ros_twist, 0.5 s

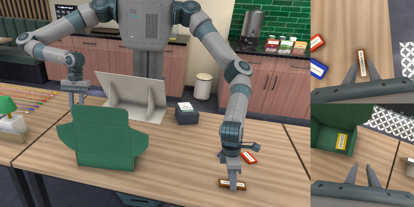R 470 -279 151, 25 1 -97, 6 -100 1, 32. L 684 458 17, 1 21 -98, 100 -4 0, 35. Base. Camera 1335 181 724, -87 -7 -48, -11 99 4

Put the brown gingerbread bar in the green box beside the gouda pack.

right_twist: {linear: {x: 0.000, y: 0.000, z: 0.000}, angular: {x: 0.00, y: 0.00, z: 0.00}}
right_gripper: {position: 0.032}
left_twist: {linear: {x: -0.069, y: -0.081, z: 0.187}, angular: {x: 0.00, y: -0.01, z: -0.31}}
left_gripper: {position: 0.034}
cmd_vel: {linear: {x: 0.000, y: 0.000}, angular: {z: 0.000}}
